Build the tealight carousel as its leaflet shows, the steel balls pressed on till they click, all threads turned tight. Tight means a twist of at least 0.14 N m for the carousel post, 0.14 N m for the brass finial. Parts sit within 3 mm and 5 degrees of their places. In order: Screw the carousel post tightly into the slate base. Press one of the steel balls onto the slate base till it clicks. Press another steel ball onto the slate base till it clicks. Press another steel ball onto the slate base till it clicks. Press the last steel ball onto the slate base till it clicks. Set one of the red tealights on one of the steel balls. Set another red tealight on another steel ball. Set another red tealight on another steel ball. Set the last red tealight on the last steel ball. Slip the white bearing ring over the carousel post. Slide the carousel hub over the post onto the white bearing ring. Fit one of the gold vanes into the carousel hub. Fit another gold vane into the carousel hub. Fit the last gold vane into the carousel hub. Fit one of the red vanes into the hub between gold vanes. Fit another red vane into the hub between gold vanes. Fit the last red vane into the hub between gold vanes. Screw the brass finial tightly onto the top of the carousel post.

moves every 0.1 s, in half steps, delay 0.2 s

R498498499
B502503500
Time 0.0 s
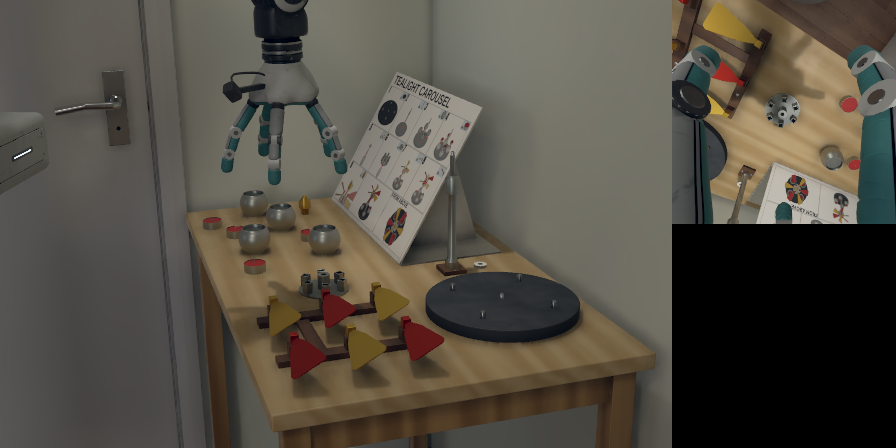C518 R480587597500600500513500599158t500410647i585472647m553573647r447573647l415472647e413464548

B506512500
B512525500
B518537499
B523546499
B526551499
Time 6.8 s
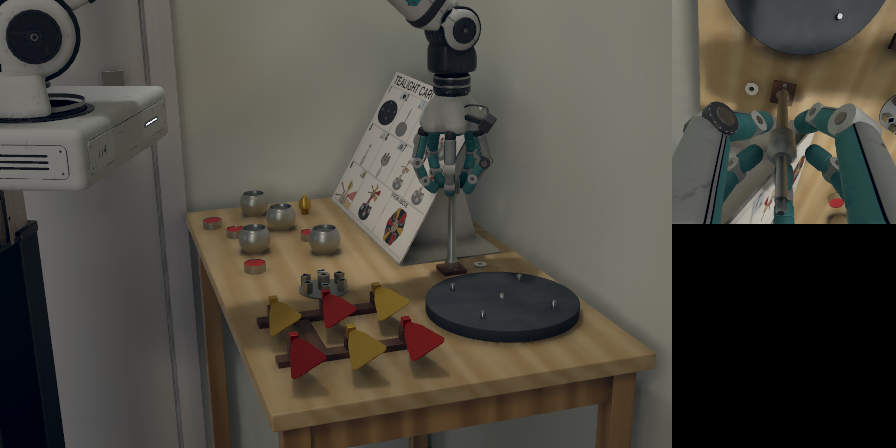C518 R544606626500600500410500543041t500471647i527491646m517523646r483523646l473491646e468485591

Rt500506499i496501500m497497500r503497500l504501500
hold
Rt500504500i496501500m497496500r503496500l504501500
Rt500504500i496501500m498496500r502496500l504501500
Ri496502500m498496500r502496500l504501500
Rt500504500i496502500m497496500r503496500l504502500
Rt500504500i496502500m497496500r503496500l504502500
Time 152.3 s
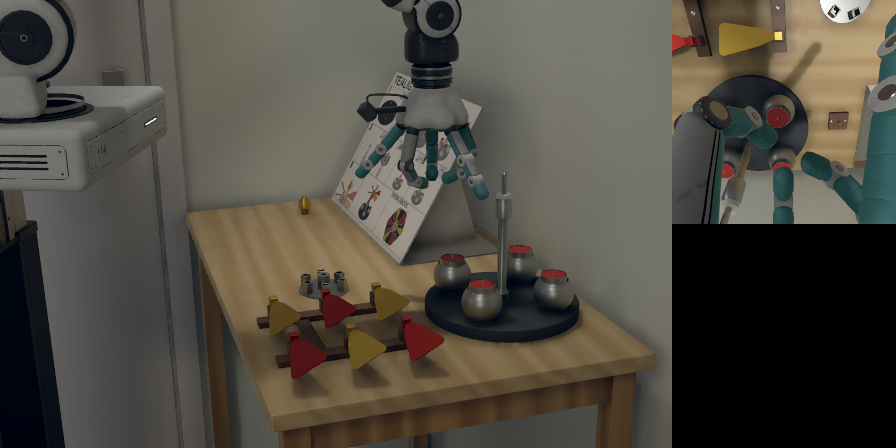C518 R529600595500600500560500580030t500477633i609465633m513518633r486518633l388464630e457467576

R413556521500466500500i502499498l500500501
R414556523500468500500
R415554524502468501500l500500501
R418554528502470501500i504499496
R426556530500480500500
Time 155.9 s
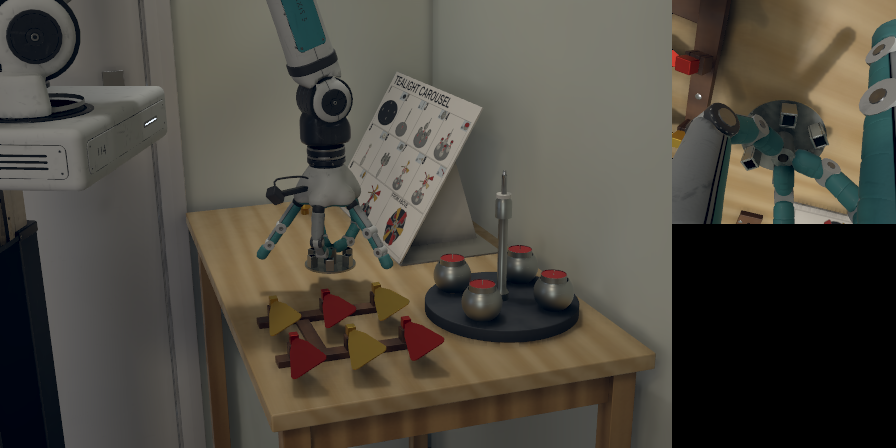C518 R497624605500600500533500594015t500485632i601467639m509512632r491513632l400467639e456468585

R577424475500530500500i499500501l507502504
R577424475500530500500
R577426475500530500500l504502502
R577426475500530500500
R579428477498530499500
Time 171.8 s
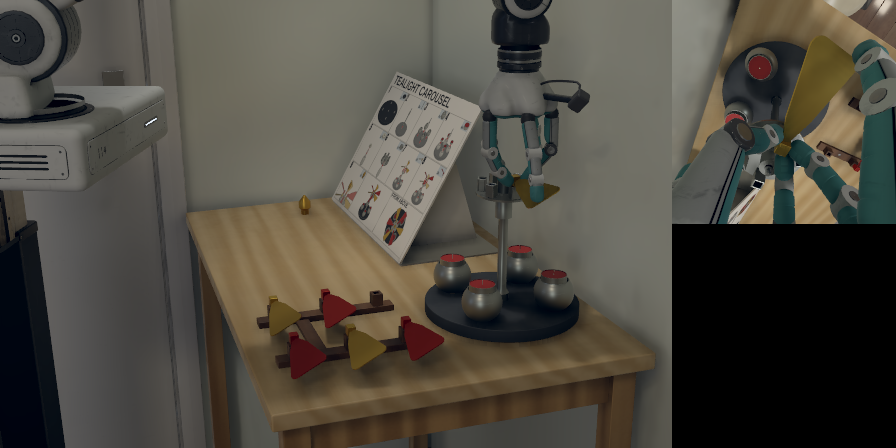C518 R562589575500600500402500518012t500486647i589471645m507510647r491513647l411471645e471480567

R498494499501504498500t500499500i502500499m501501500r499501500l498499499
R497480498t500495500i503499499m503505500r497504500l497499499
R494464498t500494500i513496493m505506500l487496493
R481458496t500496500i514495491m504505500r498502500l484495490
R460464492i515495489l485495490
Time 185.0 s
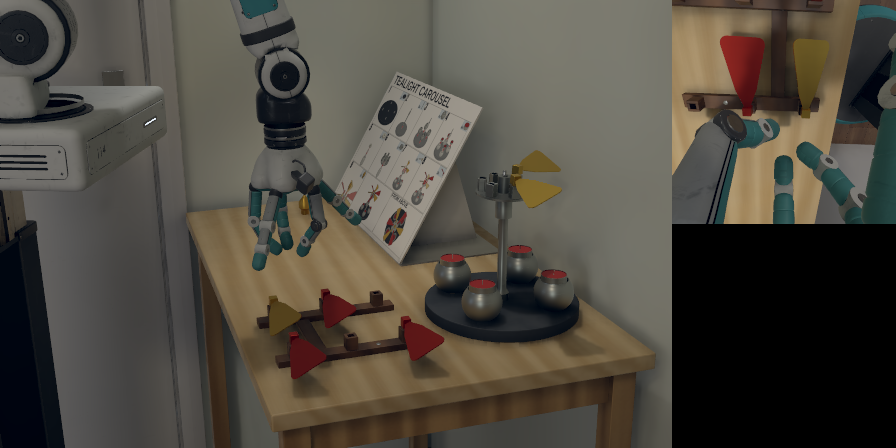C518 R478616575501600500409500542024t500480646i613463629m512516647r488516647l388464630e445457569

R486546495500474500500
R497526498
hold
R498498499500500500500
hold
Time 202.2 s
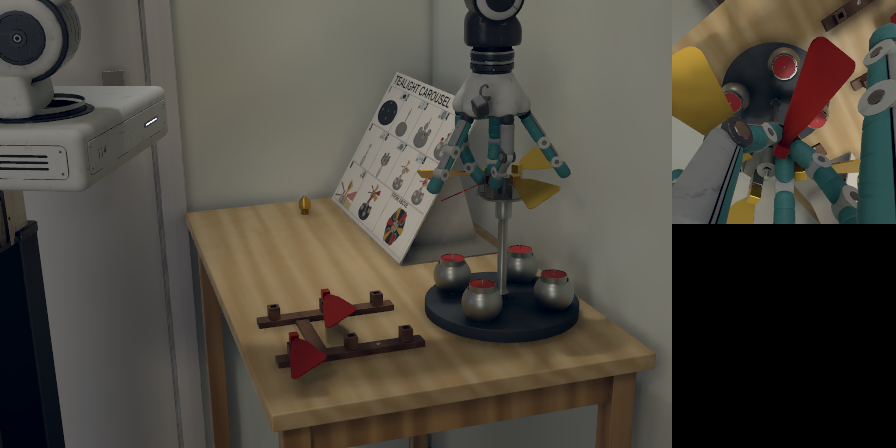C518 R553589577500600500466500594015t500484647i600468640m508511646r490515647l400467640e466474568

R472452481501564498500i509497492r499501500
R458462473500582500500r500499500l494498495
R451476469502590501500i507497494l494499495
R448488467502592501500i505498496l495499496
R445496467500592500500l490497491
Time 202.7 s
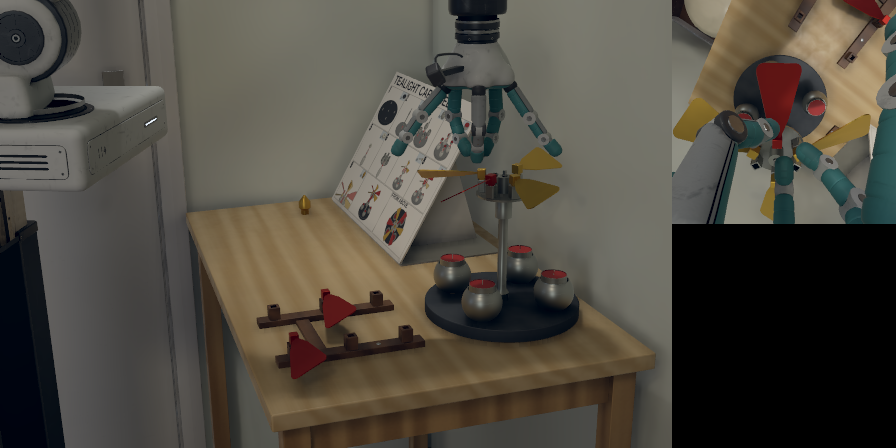C518 R546578573501600500515500599025t500480647i608465633m511516646r488517647l396466637e458466566

R444500469499592502500m501500500
R444504469502592501500l493498493
R445508470502592501500l496499496
R445510470500594500500l496499496
R445512470499594502500l498499498
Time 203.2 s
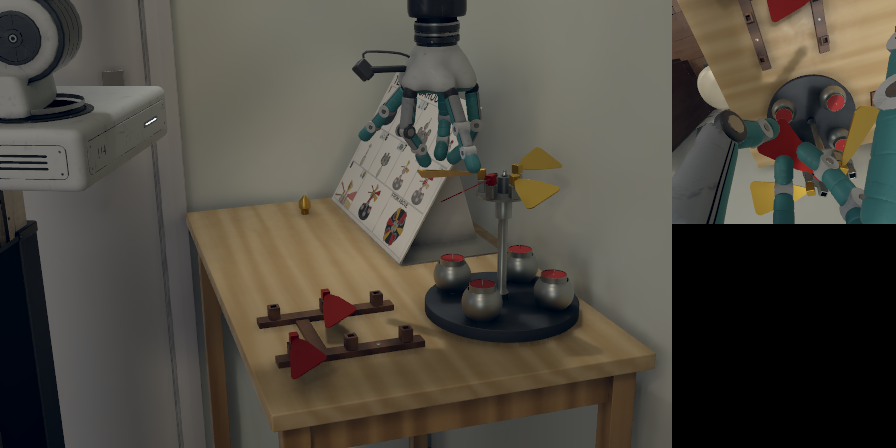C518 R532578565501600501585499552025t500480647i613463629m512516646r488517647l390464632e448459562

R445514470501592503500
R445518470500592500500l498499497
R444520472500592500500l496499496
R446520473500592500500
R448522474500592500500l496499496
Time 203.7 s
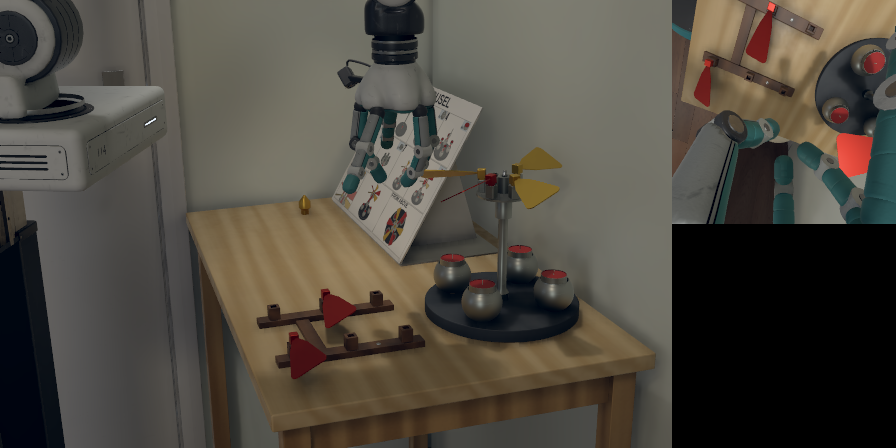C518 R516583556500600500591500459025t500480647i613463629m512516646r488517647l390464632e439453559

R449524475500592500500
R448526474500592500500
R449528475500592500500
R451530476500592500500
R451534479500592500500
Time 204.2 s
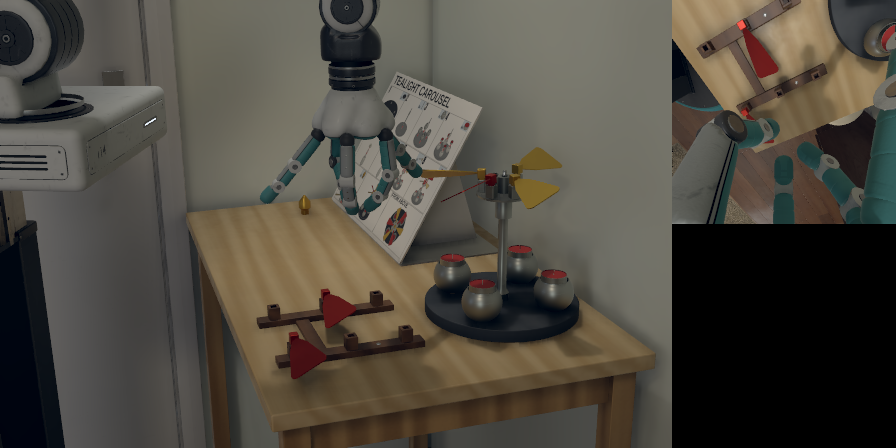C518 R504590550500600500536500407025t500480647i613463629m512516646r488517647l390464632e436452557

R451536479500594500500
R456540479500594500500
R459542482500592500500
R462546484500592500500
R466550486500592500500
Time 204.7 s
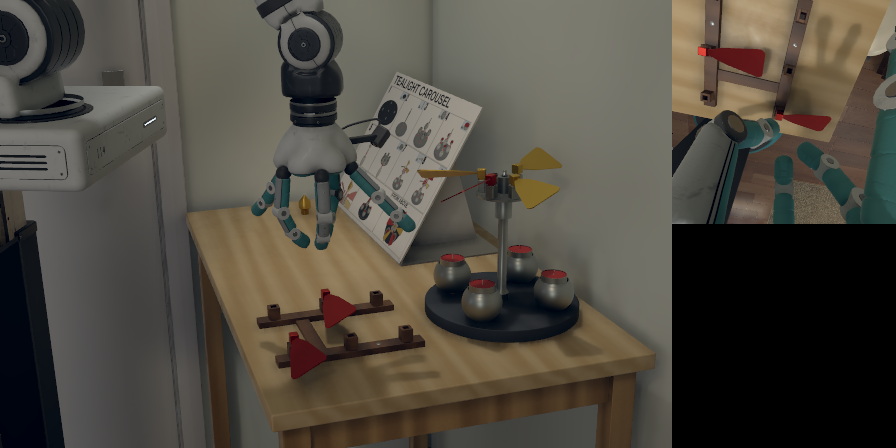C518 R492600545500600500451500413025t500480647i613463629m512516646r488517647l390464632e436452555

R472552488500592500500
R475554490500592500500
R483556493501592498500
R488558497503586499500
R492554497503556499500
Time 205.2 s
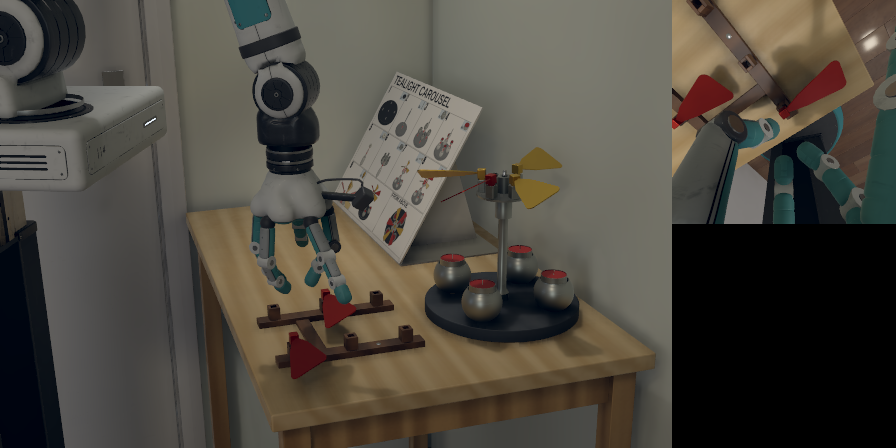C518 R484616542500600501401500489025t500480647i613463629m512516646r488517647l390464632e447459550

R497544498501524498500
R498524499
R497506501500502500500
hold
R498498499
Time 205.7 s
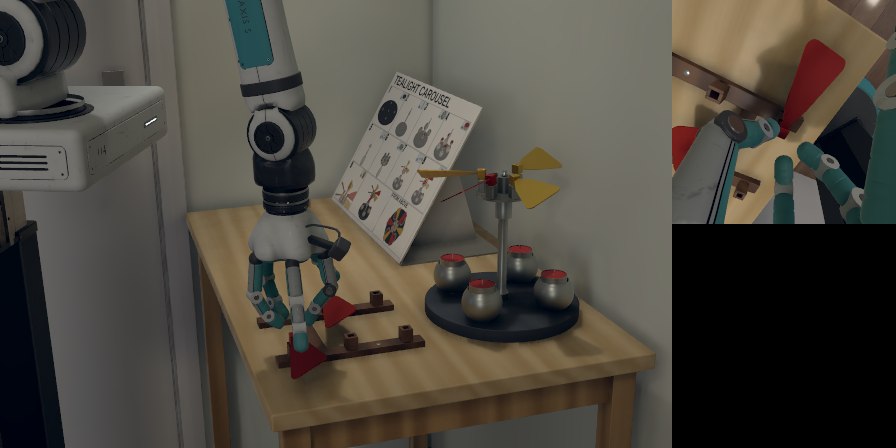C518 R484626542501600502401500517025t500480647i613463629m512516646r488517647l390464632e456465547

hold
hold
R498516499
R498532499
R498534499
R498526499498500499500
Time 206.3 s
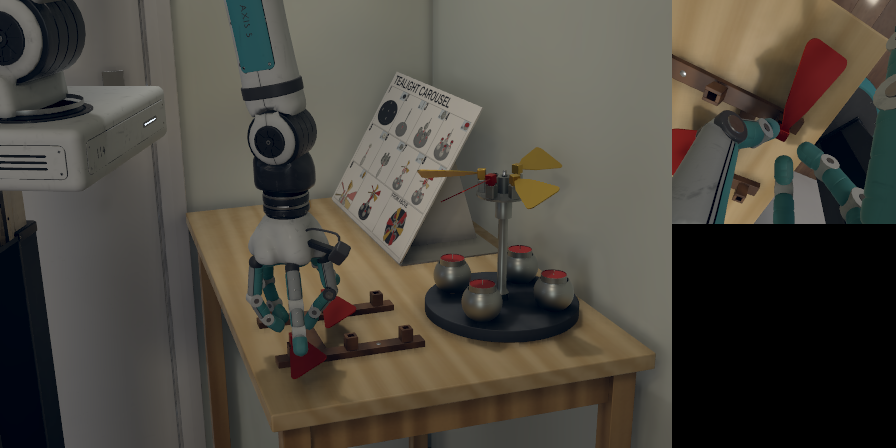C518 R484628542500600502401500517025t500480647i613463629m512516646r488517647l390464632e457466547

R498514499
hold
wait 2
Rt500504500m498498500r503497500l497499497
Rt500506500m497497500r503496500
Rm497496500r504495500
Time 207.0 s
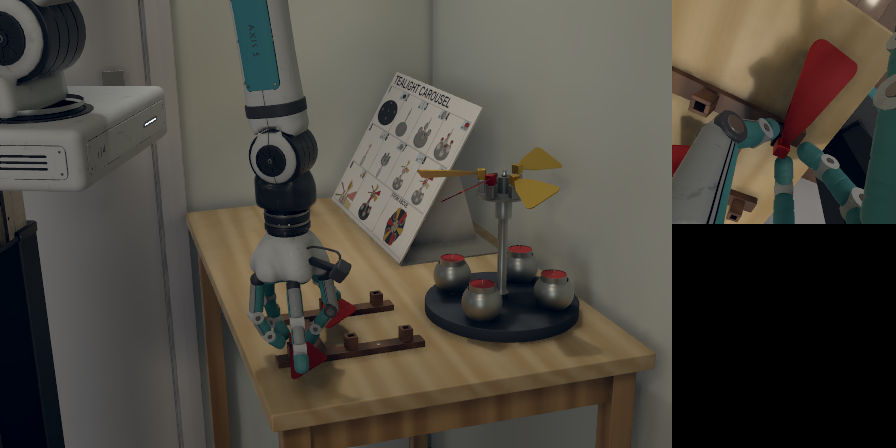C518 R484633542501600501401501517025t500480647i613463629m512516646r488517647l390464632e462471546

Rt500506499m497496500r502497499
Rt500506499m497496500r500499499
Rt500501500m497496500
Rm497496500
Rt500502499m499499499r502497499l498499498
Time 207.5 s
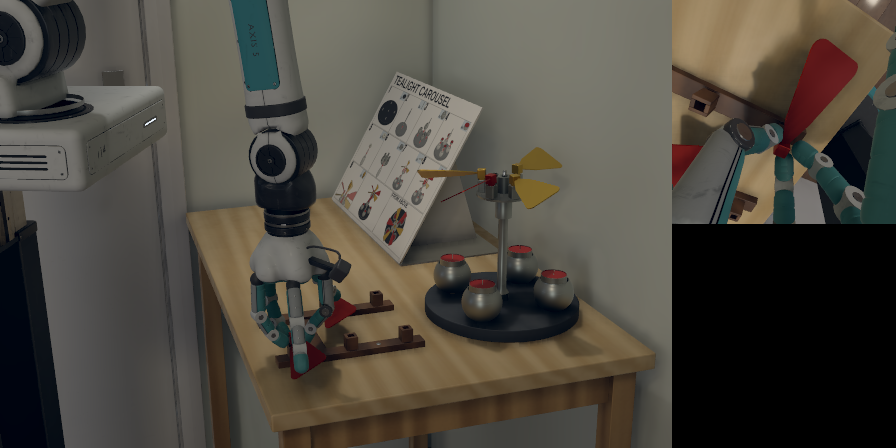C518 R484633542501600501401501517014t500487647i613463629m508511647r489515648l389464631e462471546

Rt500508496i499500501m498497497r504495497l499499499
Rt500512494i496501504m496494496r506492496l502500502
Rt500513493i493503506m495492494r507490494l505502505
Ri493503506l508503506
R497490498t500511494i494502505l507503506
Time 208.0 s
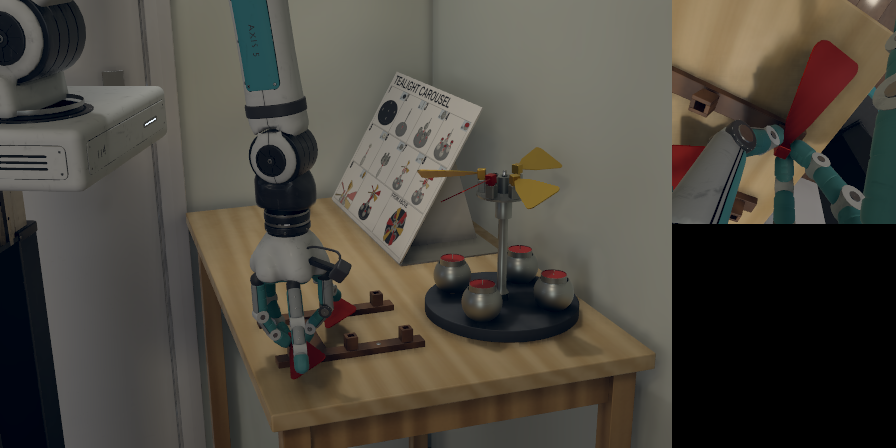C518 R484633542501600501401501517012t500488647i610464631m507510647r490514647l390464632e462471546

R497478498t500509495i494502505m496494496r505492495l505502504
R498466499t500507496i494502504m497495497r504493496
R498458499502500501500i495502504l501500500
R504448501502494501500i497501502
R515436503500488500500t500508496i496501502m496495497
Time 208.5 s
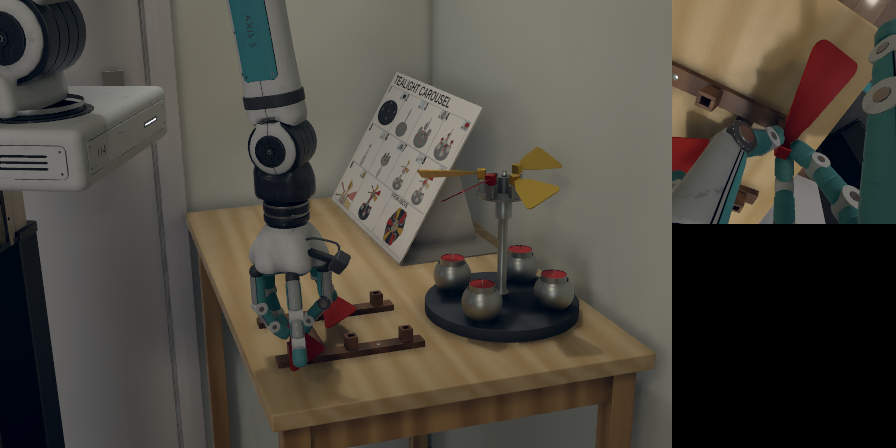C518 R484628542501600501401501517012t500488647i600468640m507510646r490514647l399468640e456466547

R530424509498480499500i499500500l504501502
R546414514497474501500l506502504
R558414518497472501500t500509495m496494496r505492496l506502504
R565416522499472502500t500510494m495493495r505491495l505502503
R570422526500470500500t500511494m495492495r506491495l502500501
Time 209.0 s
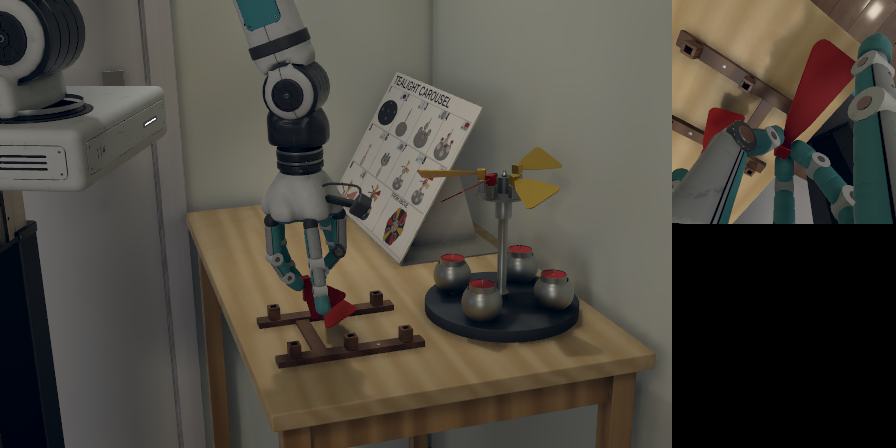C518 R492608544501600500400501500012t500488647i594469644m507510646r490514647l404469642e443456553

R573426528500470500500r506491494
R576432530502470501500t500509495m496494496r505492495l501500500
R580438535502470501500t500507496m496495497r504493496
R583444538500472500500t500509495m496494496r504492496
R585450542501472498500t500508496m496495497r504493496l502501501
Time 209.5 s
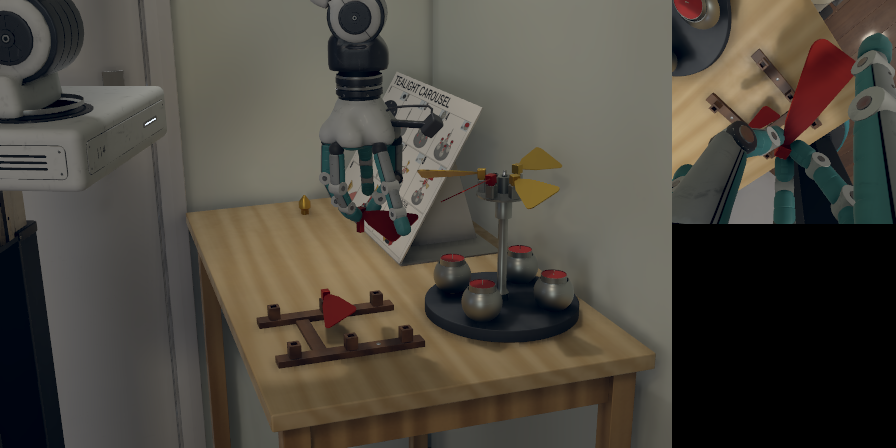C518 R510590551500600500403500475011t500488647i594469644m507510646r490514647l408470644e440454557

R587458543501470498500
R588466545501470498500l502501501
R591474548500470500500
R591480548500472500500
R591490550501472498500t500509495m496494496r504492496
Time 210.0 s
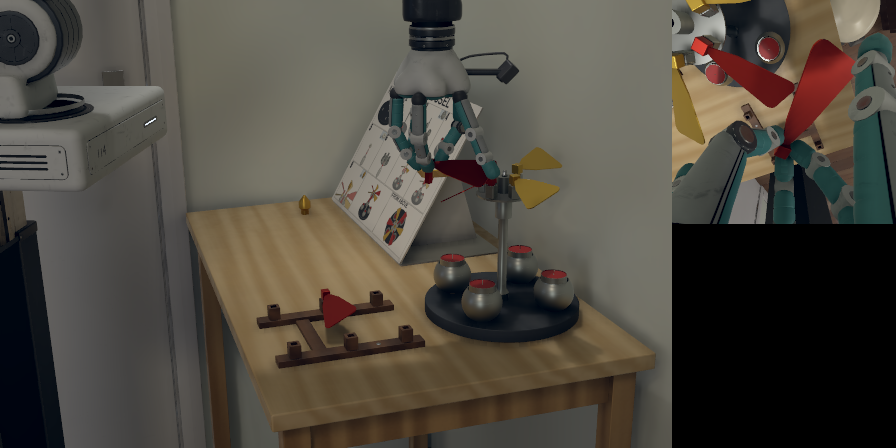C518 R534578563500600500414500449012t500488647i594469644m507510646r490514647l410471645e449459562

R590498552501470498500m495494496
R585506549501472498500t500511494m495493495r505491495
R577512543501476498500t500511493r506491494
R556520531501484498500
R530526516501492498500t500510494r505492495
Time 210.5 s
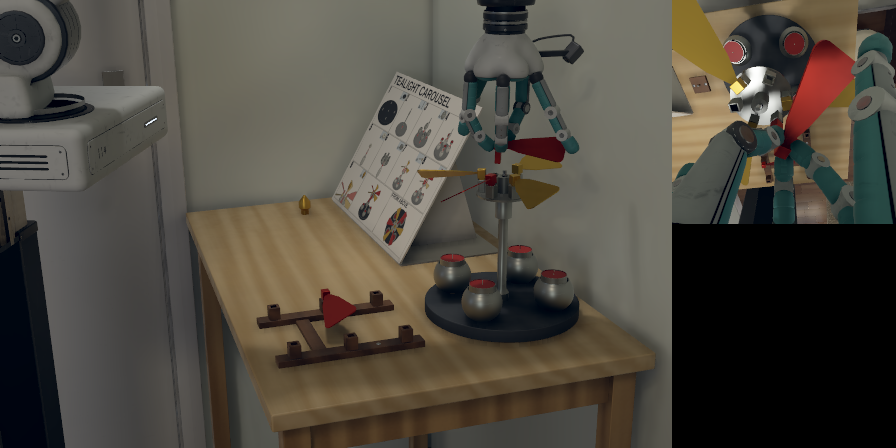C518 R561577578499600500432499426011t500488647i594469644m507510646r490514647l411471645e469478569

R509520504t500508495m496494496r504492496
R498508499t500507496m496495497r504493496
R497500498
Rt500508496
hold
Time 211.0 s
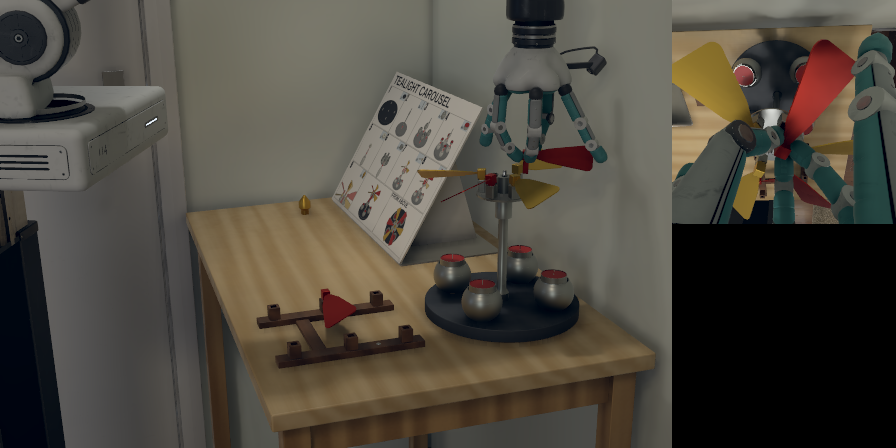C518 R567582582500600500437500423011t500488646i594469644m507510646r490514647l411471645e473483570

R499502497
R501506496
R501508496
R499508497501502498500
R498508499
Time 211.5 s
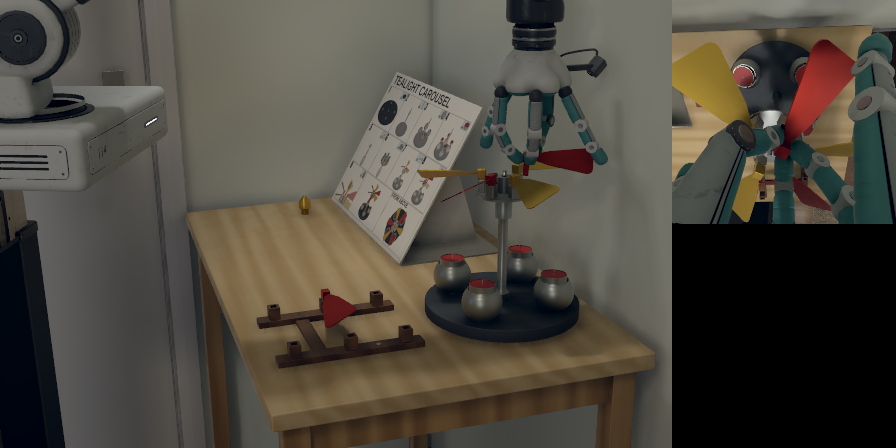C518 R568583581500600500437500423011t500488647i594469644m507510646r490514647l411471645e473484570

R498506499
R497508498
R497512498
R497514498
R498512499
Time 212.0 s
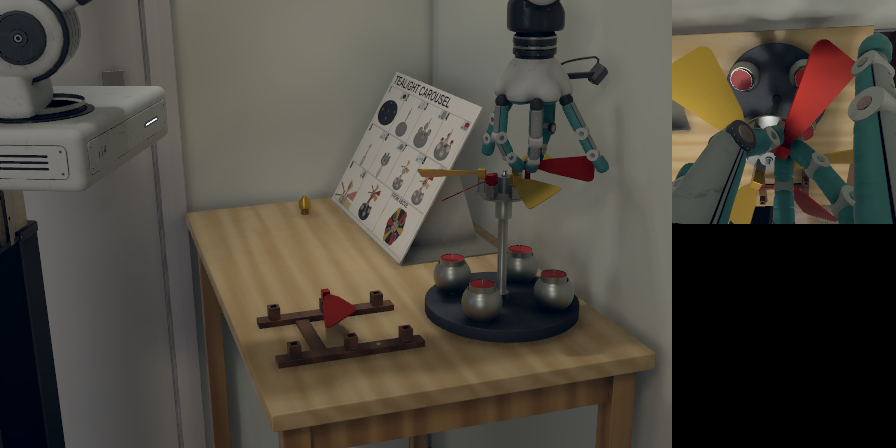C518 R568585581500600501436501423011t500488647i594469644m507510646r490514647l411471645e474485570

R498510499
R498506499
R497502498
hold
hold
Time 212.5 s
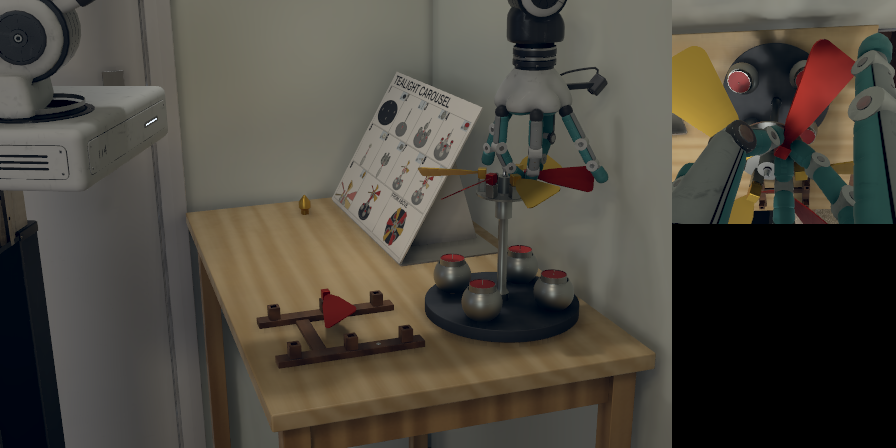C518 R568589581500600500436501423011t500488647i594469644m507510646r490514647l411471645e475486570

hold
Rt500504498i503499498m498497499r502497499
R497500501500502500500t500499500i501500500m500499500r500499500
Rm500501500r500501500
R497498498500502500500m500501500r499501500
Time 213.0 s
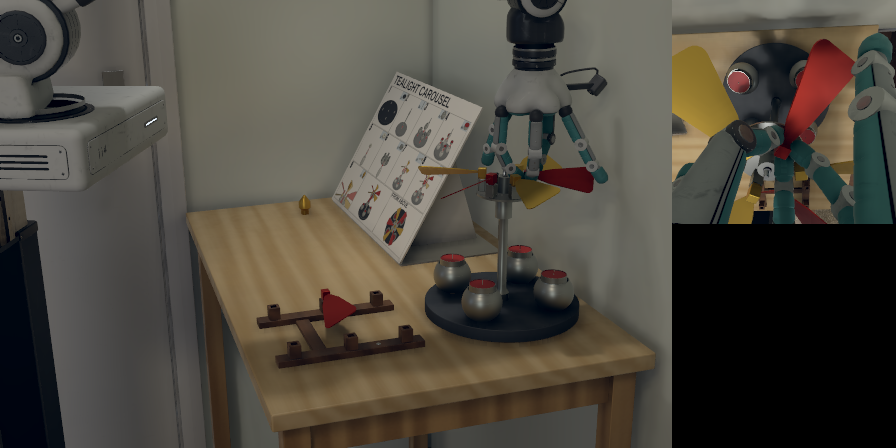C518 R568589581500600500436501423012t500488647i594469644m507510647r490514647l411471645e475486570

R497498498500504500500t500500499m501501500
R497494498t500499500m501502500r499501500l498500499
R498478499t500493499i505498497m504505499r497504499l493498496
R497458498500496500500t500493500i510497493l487496492
R485448494500466500500t500495500i512496491m503504500r499502500l485495491
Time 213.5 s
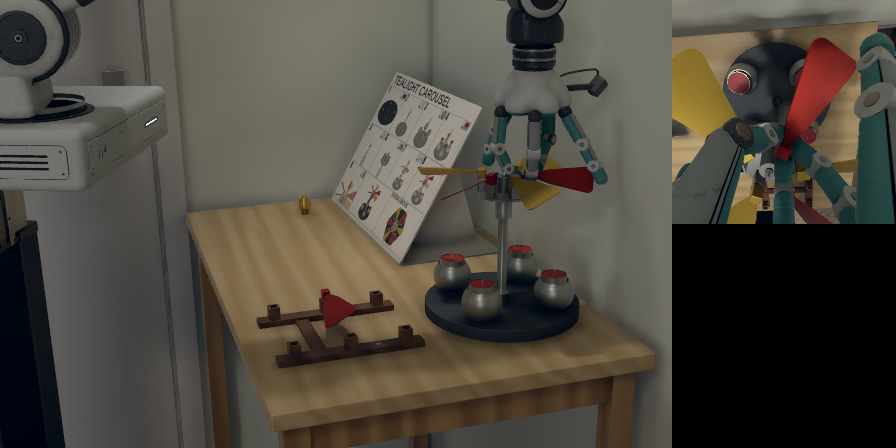C518 R568589581500600500434500425016t500486647i595469643m509512647r489515647l410471645e474485570

R470448491500432500500i508497494l485495490
R455460488500414500500i507497494r501499500l489496492
R443476488500410500500i507498494l494498494
R435488489500408500500l496499496
R434492494500406500500
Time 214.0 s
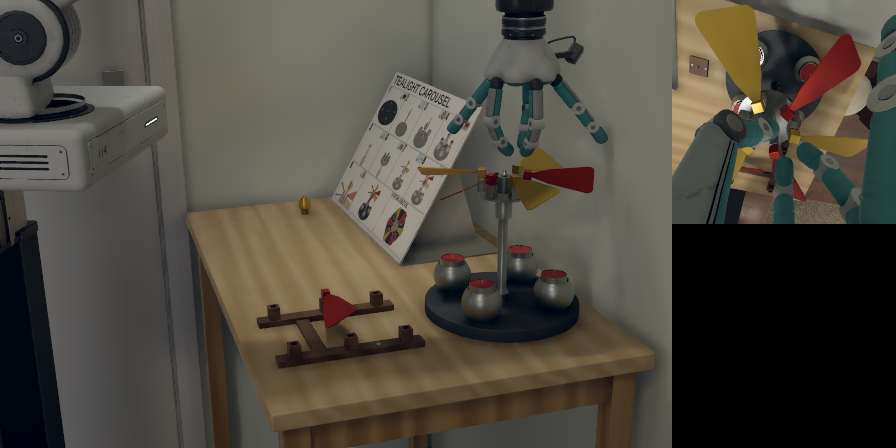C518 R561577580500600500479500402026t500479647i608465634m512516646r487518647l391464632e466474568

R433496495500406500500i502499498
R435498496500406500500
R435498496499408502500
R433498498499408502500
R434502501500406500500
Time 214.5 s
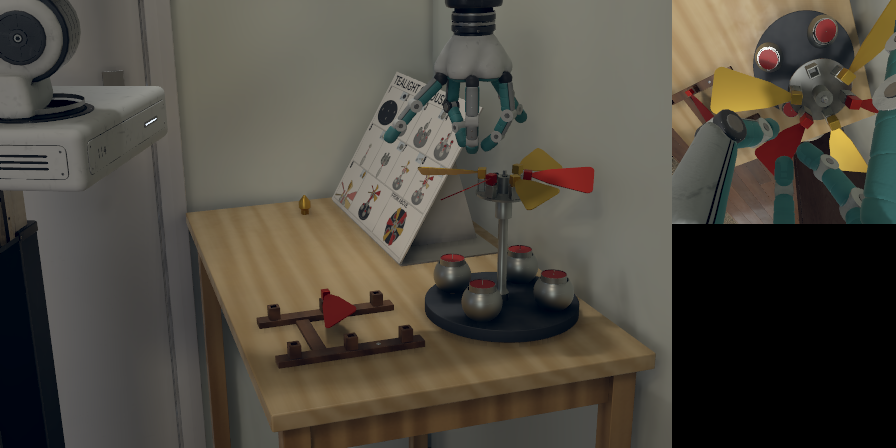C518 R544576579501600500562500421025t500479647i612463630m512516646r488517646l388464629e454463568

R434504501500406500500
R434506501499408502500
R436510502499408502500
R437514503500406500500
R438518501500406500500
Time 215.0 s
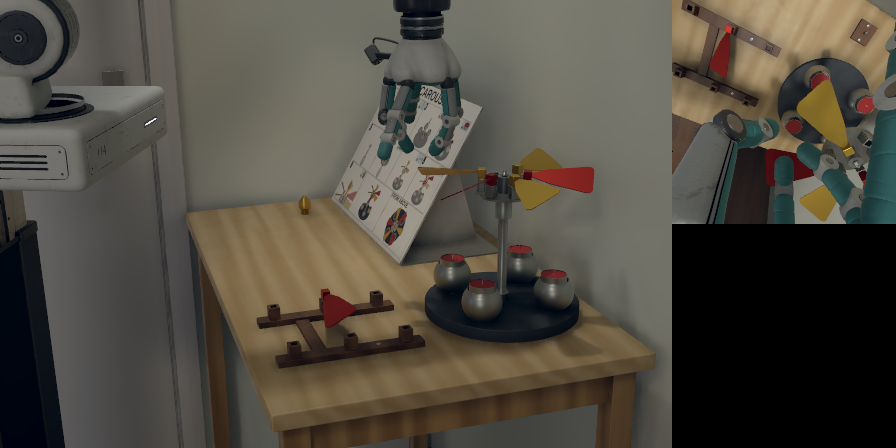C518 R526578579501600500600499497025t500479647i612463630m512516646r488517646l388464629e443455567

R438522501499406502500
R440526503499406502500
R446532502500408500500
R448538501500408500500
R451544501500406500500
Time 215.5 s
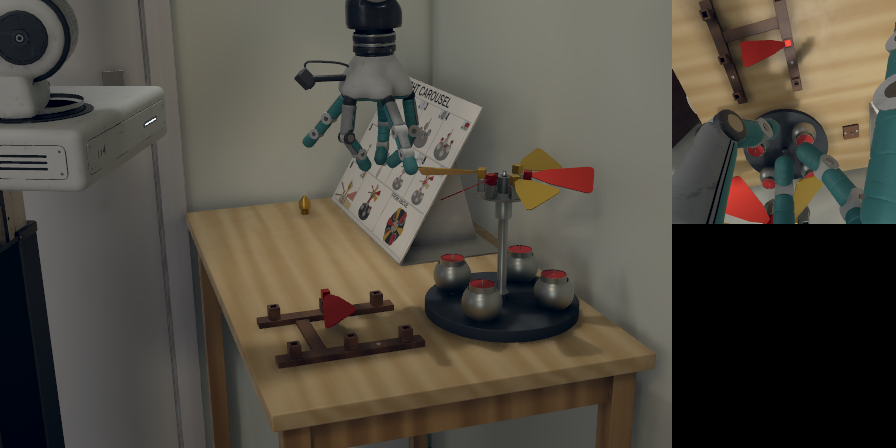C518 R510584580501600500565500576025t500479647i612463630m512516646r488517646l388464629e436452567

R457548499500406500500
R462550498500408500500
R468554497499408502500
R473556496500406500500
R476558496500406500500
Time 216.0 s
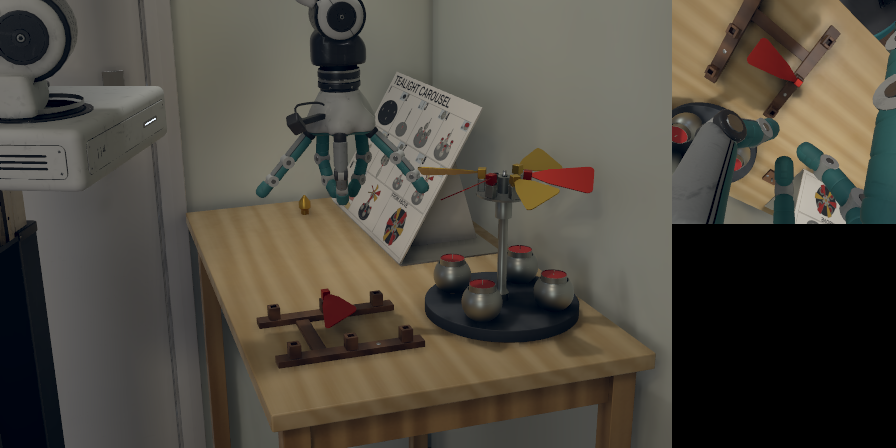C518 R499598581500600500484500599025t500479647i612463630m512516646r488517646l388464629e440454569

R479558495500406500500
R482560495500406500500
R489560495501408498500
R492560494501414498500
R495554497500442500500
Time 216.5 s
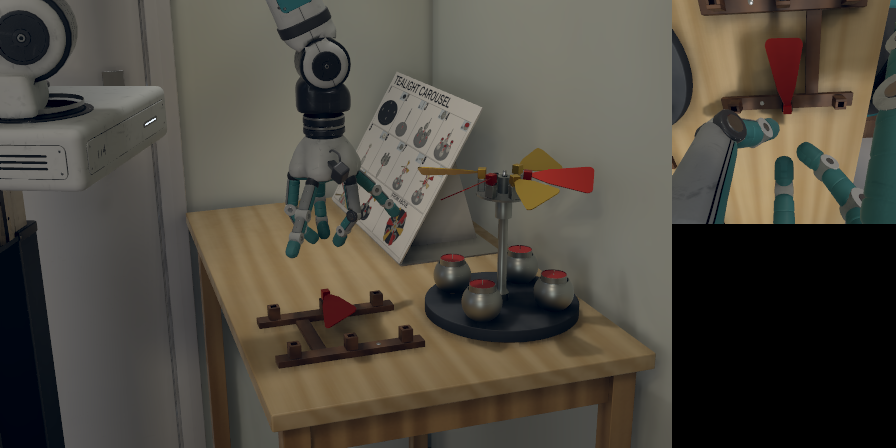C518 R494614580500600500413500550025t500479647i612463630m512516646r488517646l388464629e451461571

R497544498500474500500
R497526498
hold
hold
hold
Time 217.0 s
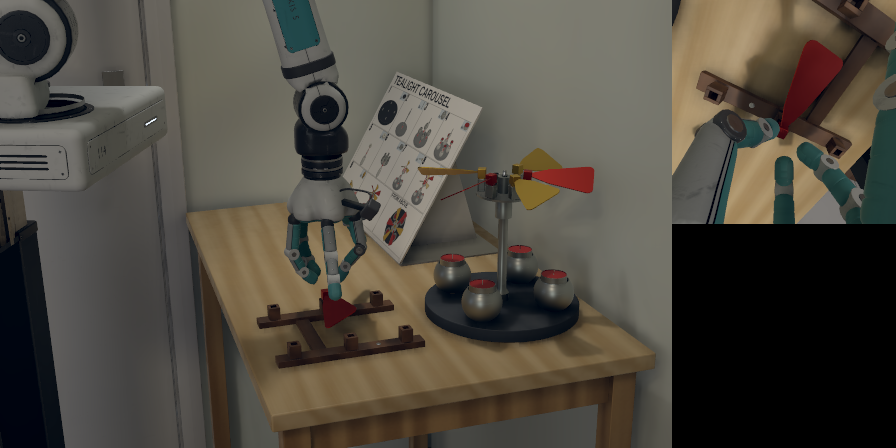C518 R493626579499600500401499516025t500479647i612463630m512516646r488517646l388464629e459468572

hold
hold
R500498500
hold
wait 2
R498514499
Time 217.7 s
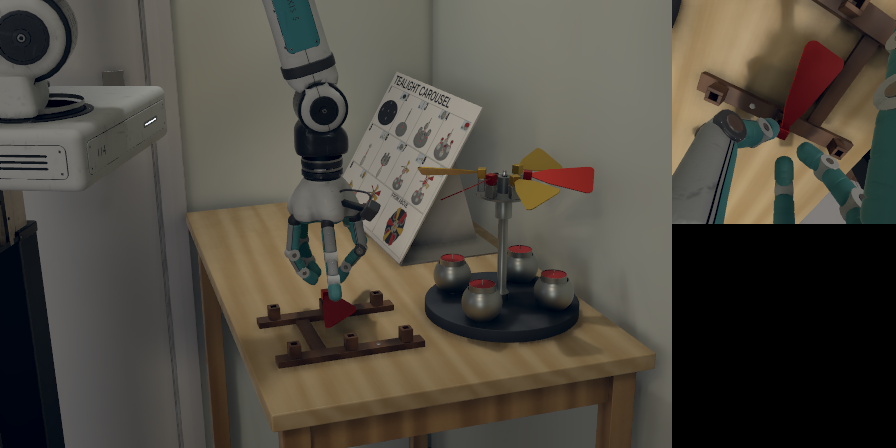C518 R494626580500600500401500517025t500479647i612463630m512516646r488517646l388464629e459468572

R496530499
R496534499
R498526499
R497514498
hold
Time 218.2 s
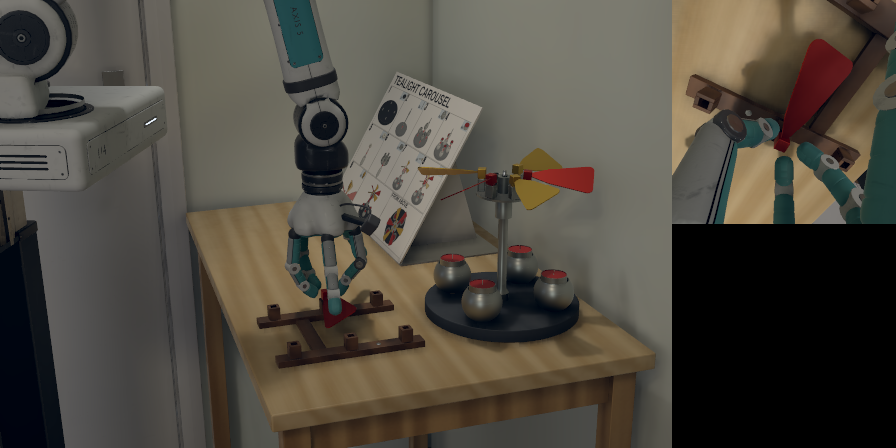C518 R494632580500600500401500517025t500479647i612463630m512516646r488517646l388464629e464472573

R498498499
hold
Rt500502500m499499500r501499500
Rt500505500m497496500r503496500
Rt500505500
Rt500505500m497496500r503496500
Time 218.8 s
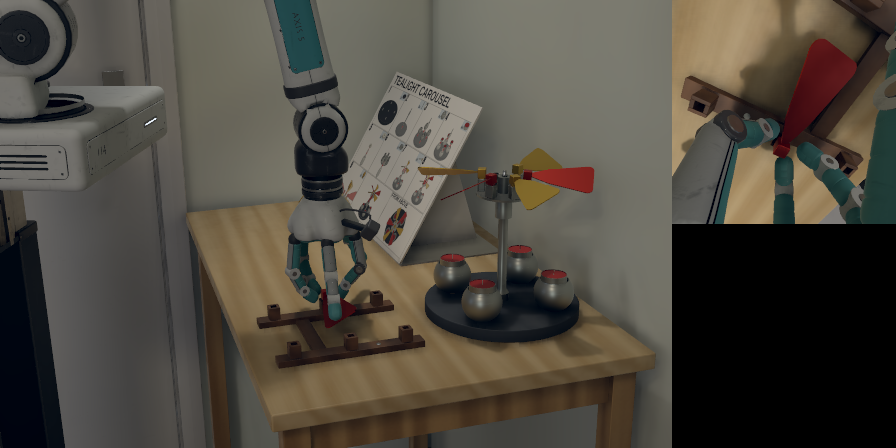C518 R493633580500600500401500517022t500481647i612463630m511515647r488516646l388464629e464473574

Rt500505500m497496500r501498500
Rt500505500m497496500r500500499
Rt500500499m497496500
Rt500499499r500500499
Rt500506497m498497497r503495498l501500501
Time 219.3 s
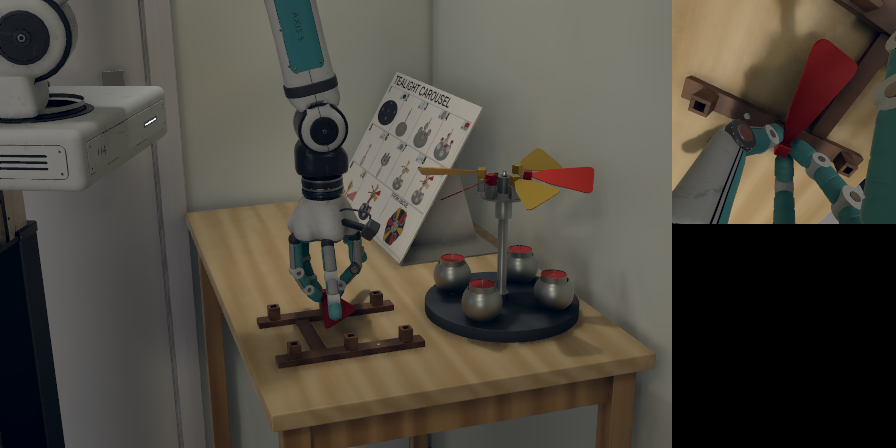C518 R493633580500600500401500517014t500486647i612463630m507511647r489515647l388464629e464473574

Rt500511496i497501503m497495496r505493497l505501504
R498496499i493502506m497495496l506502505
R498484499t500508496i492503507m496494496l506502505
R497472498i493502506l506502505
R497460498i494502505r504493496l506502505
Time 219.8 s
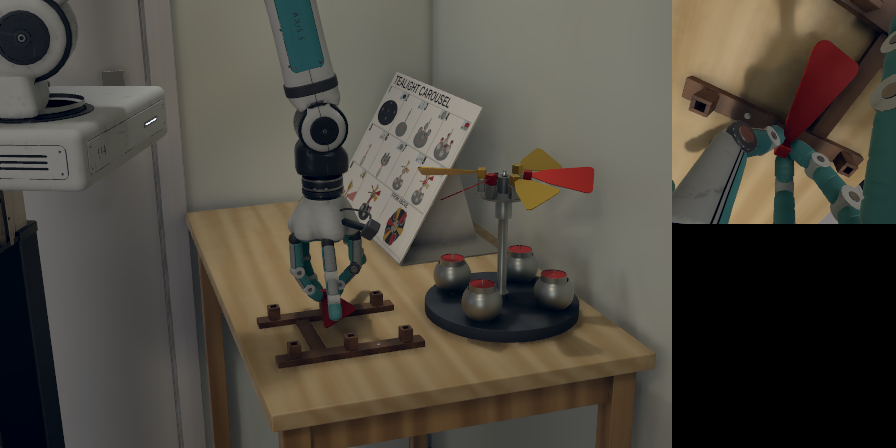C518 R494632580500600500401500517012t500488647i607465634m507510647r490514647l393465634e463472573

R498452496500504500500i495502504l506502504
R496440492500526500500l506502504
R496430485500550500500l507502504
R499420477500568500500l507502504
R506414473500580500500t500509495m495493495r505492496l507502504
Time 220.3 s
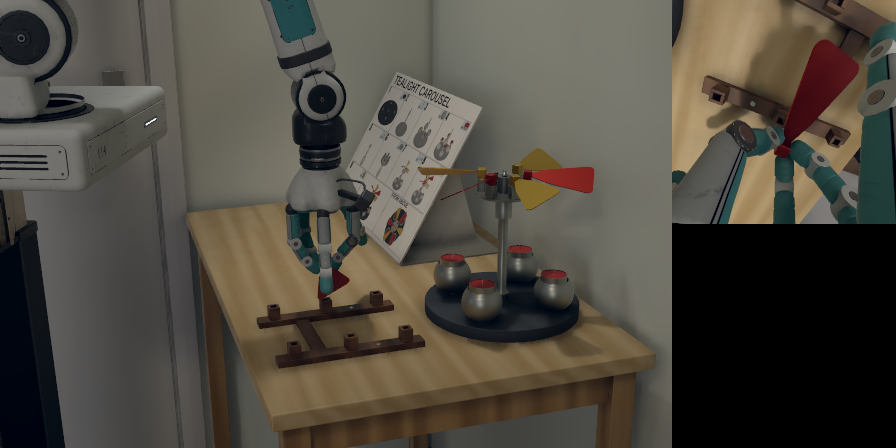C518 R493618578500600500406500535011t500488647i600468640m507510647r490514646l402468640e452462570

R520412478500584500500t500510494m495492495r506491495l506502503
R535414485500584500500t500511494l505502503
R545420494500584500500
R555426501500586500500i499500500m494492494
R562432506502586501500t500510494
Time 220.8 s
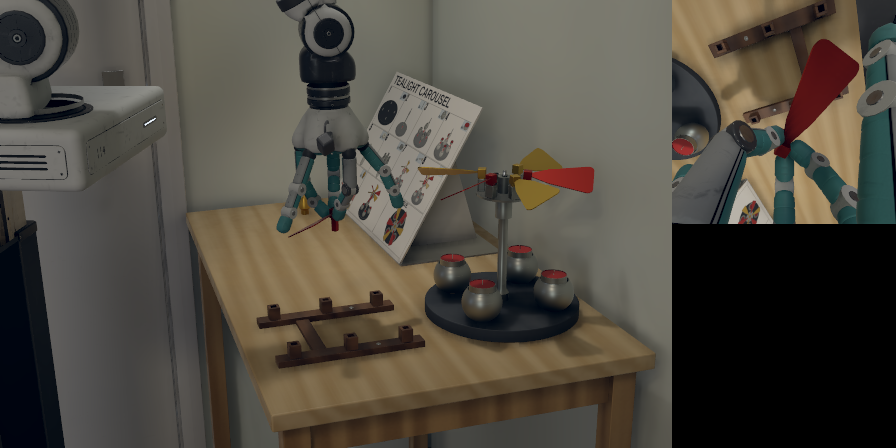C518 R500595574501600500458500591011t500488647i600468640m507510646r491514646l410471645e437452566

R567438512502584501500
R571444517500584500500i496501502m495492495
R574448519500586500500i495502503
R575454522502586501500i494502503
R578462524500584500500
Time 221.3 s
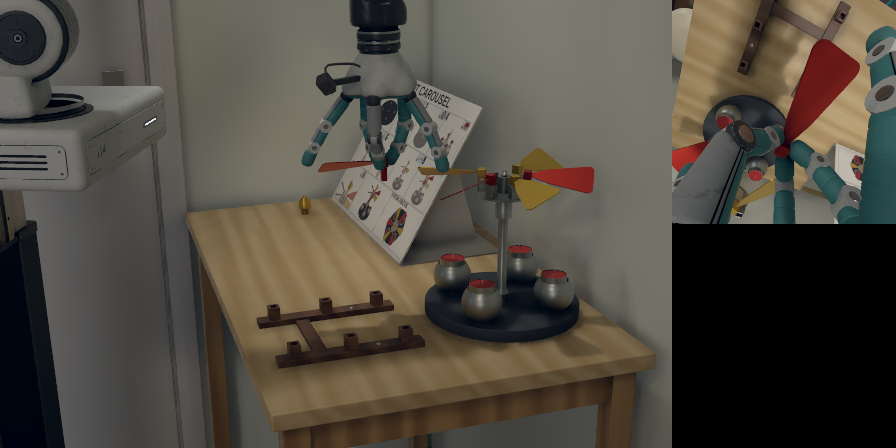C518 R517580577501600500528500596011t500488647i597468641m507510646r491514646l411471645e437453566

R580470528500584500500i496501502r506491494
R583476530501586498500i496501502
R583488530501586498500
R581500531501584498500
R577518529501584498500
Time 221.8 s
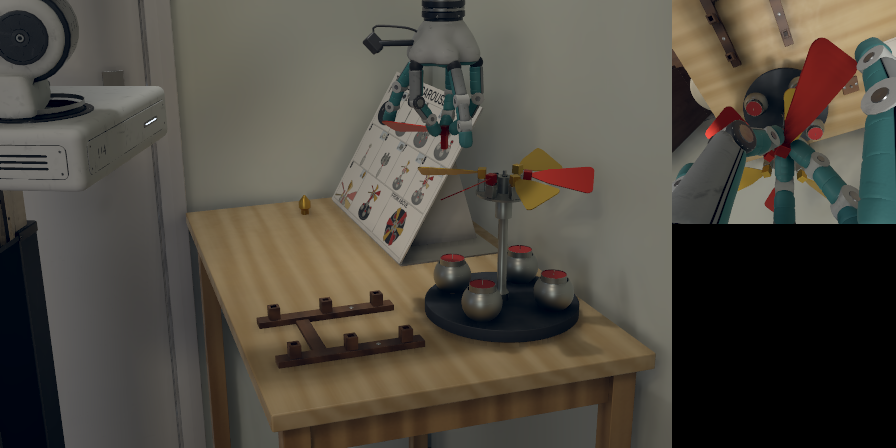C518 R542572586500600500592500539011t500488647i590471645m507510646r491513646l411471645e452462570

R570532526501578498500
R543542515501552498500
R517540507501524498500
R500522500
R497506498
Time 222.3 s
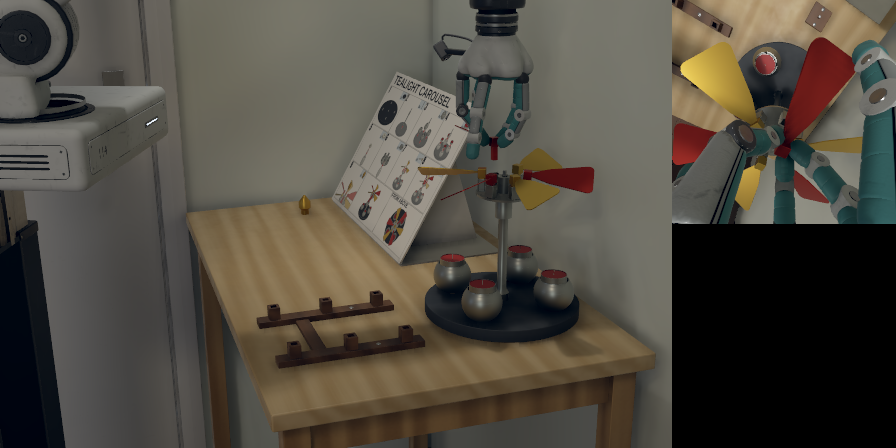C518 R557580592499600500599500485011t500488647i589471645m507510646r491513646l411471645e465474573

hold
hold
R498504496500504500500
R498508496500506500500
R497508498r505490495
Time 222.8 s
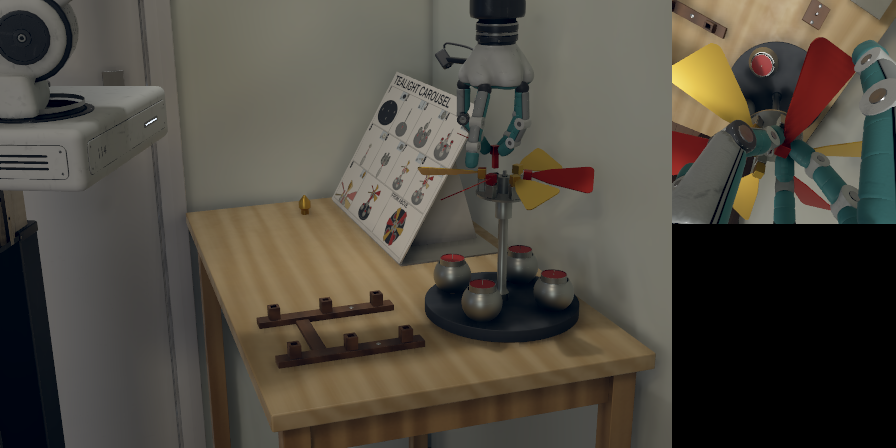C518 R557582592500600500598500483011t500488647i589471645m507510646r491513646l411471645e466475574

R497506498
R497506498
R498508499
R498512499
R498514499
